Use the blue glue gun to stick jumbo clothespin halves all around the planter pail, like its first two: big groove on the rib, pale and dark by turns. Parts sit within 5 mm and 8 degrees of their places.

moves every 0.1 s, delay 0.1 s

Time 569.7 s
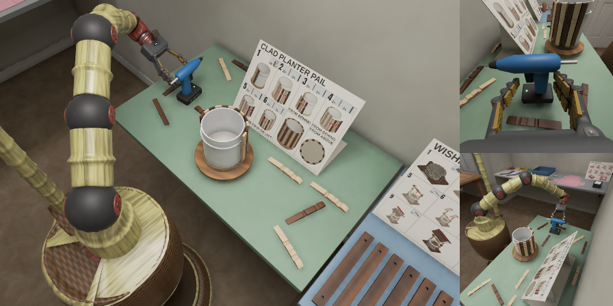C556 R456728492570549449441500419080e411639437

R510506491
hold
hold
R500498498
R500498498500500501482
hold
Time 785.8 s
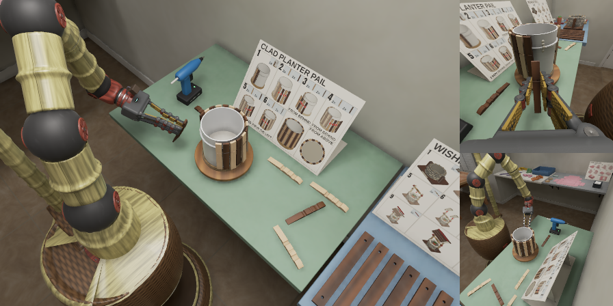C556 R456719424590537477475501403018e405598395

R520484473497482474500
R521487479498485479500
R518492486499491487500
R514496492500496493500
hold
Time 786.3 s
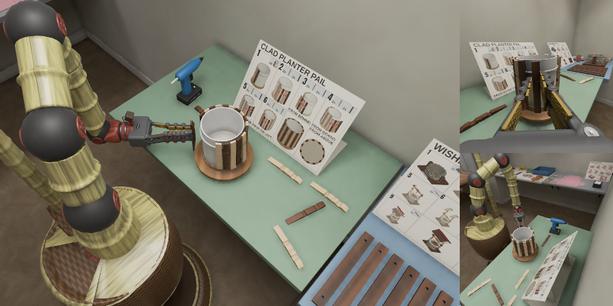C556 R466713414600502501501500400018e400608401

hold
R500499498500500500497
Re498499509
Re498500509
R500498499
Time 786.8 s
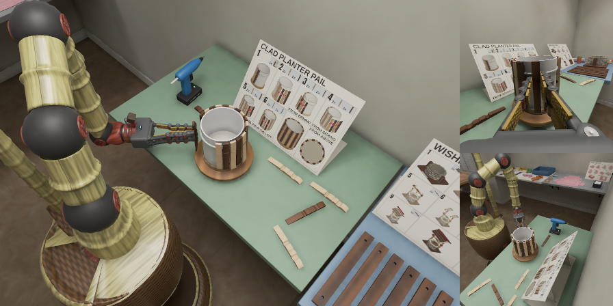C556 R467713413600500501501500400018e400609402

hold
hold
hold
hold
R502500498
R504501498
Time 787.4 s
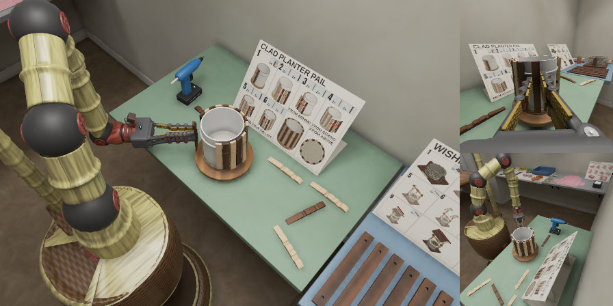C556 R467713413600500501501500400018e400609404

R505501498
R505500498500499500500
R504500498
R503499498
hold
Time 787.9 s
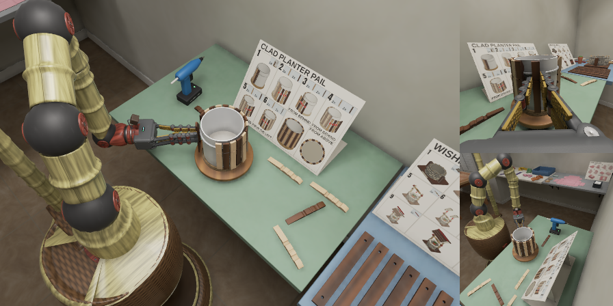C556 R470714413600500502502500400018e402610405

R501498499
hold
hold
R501499499
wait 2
R501498499
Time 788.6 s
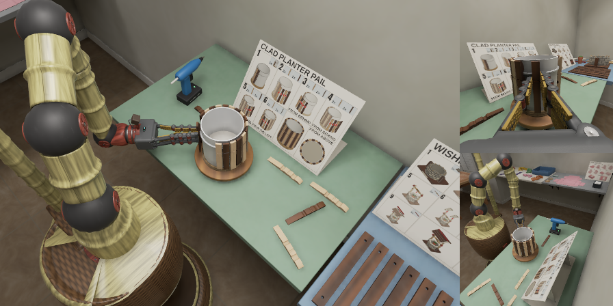C556 R470714413600500502502500400018e402610405

hold
R501498498
R500498498
hold
hold
R500499499
hold
hold
hold
hold
hold
R501498498
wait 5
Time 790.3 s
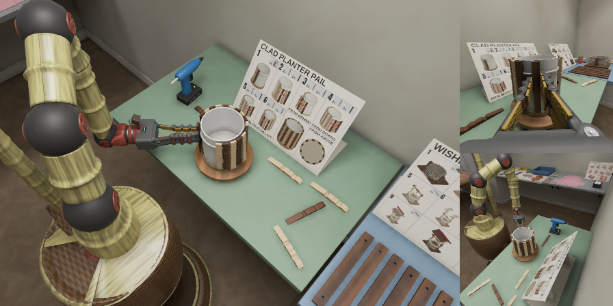C556 R471714413600500502502500400018e403610405

R501498499500501500497
R501498499500501500497
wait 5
R501499498500500500510
R501499498500500500509
hold
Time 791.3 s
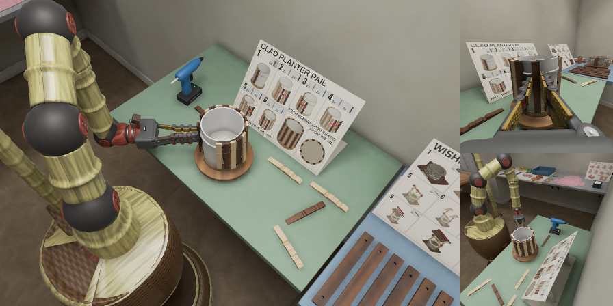C556 R471714413600500502502500400018e403610405

hold
R500498499
hold
R498498499
R496499499
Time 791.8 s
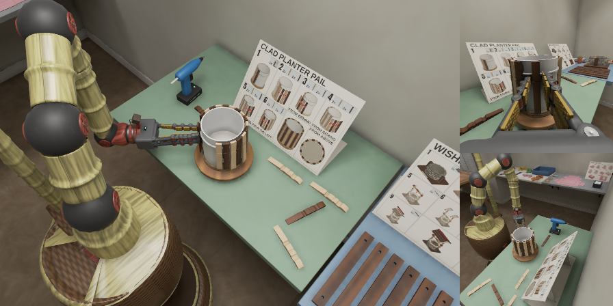C556 R471714413600500501501500400028e403610405

R489499499
R481499498
R476498498
R478498498
R485498498
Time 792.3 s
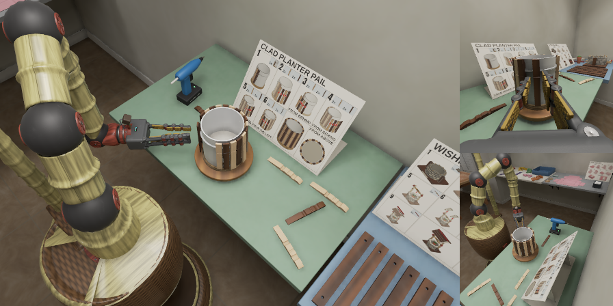C556 R464714413600500502502500400028e397610404

R494499498
hold
hold
hold
R500494491500507502512
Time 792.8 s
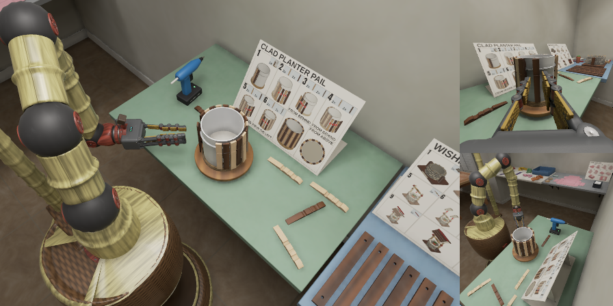C556 R460714413600500501501500400028e394610403

R501488480501515506500
R503480465503528511500
R504474451504539515500
R503470444507546517500
R503470444510549517500
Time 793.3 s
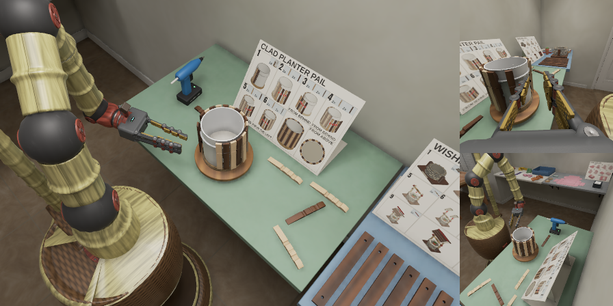C556 R461706397590518459459500409037e403597393

R508476454512547514500
R514482465513544511500
R520489476513541508500
R525494484514539505500
R530498488514539503500
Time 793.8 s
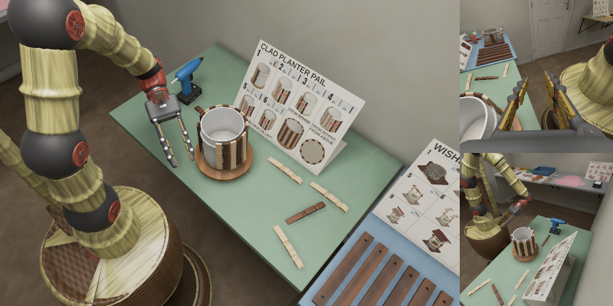C556 R466697379536546419409500459040e425584372

R533499490515539501500
R535500490516540499500
R537500490517542496500
R540500490517545493500
R543499491516547489500
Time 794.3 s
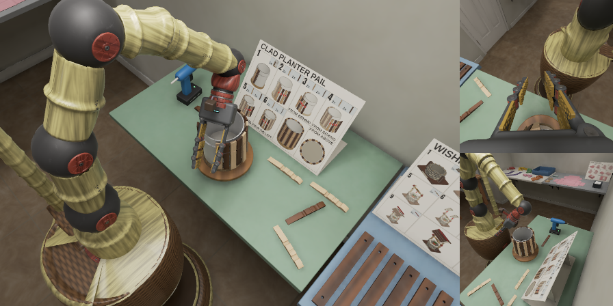C556 R484697375476569432405499532040e443583363

R544500491515548486500
R544502493512547484500
R545504495509545483500
R547512502505541483500
R549521510503537484500
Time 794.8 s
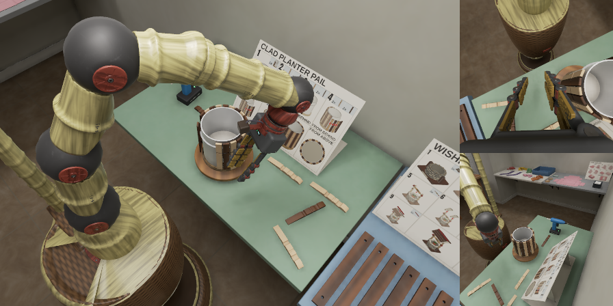C556 R510699371459590488471499596040e453583350

R551529518501533485500
R552533522499530486500
R551535523497529487500
R551535522497529487500
R550534522496529487500
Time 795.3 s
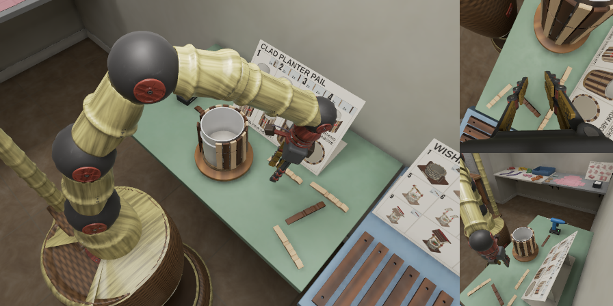C556 R538715380480598505529501596040e466589350

R549534522494528487500
R543534520494524489500
R533534517495519491500
R520529511497512494500
R507520506499505496500
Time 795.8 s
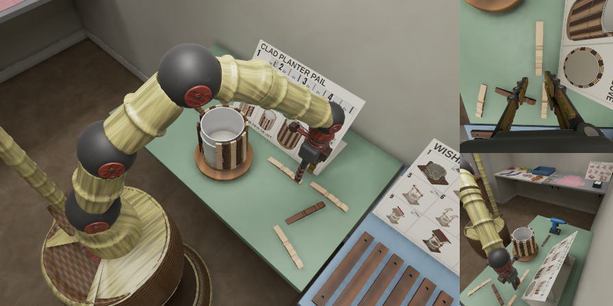C556 R562733388497600501567501574040e482601358

R499510503
R496503502
hold
hold
R499499500
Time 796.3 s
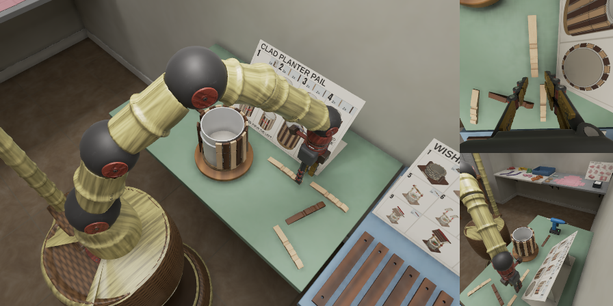C556 R562738389500600500569500573040e484604360

hold
hold
R497498501
hold
R498499501
hold
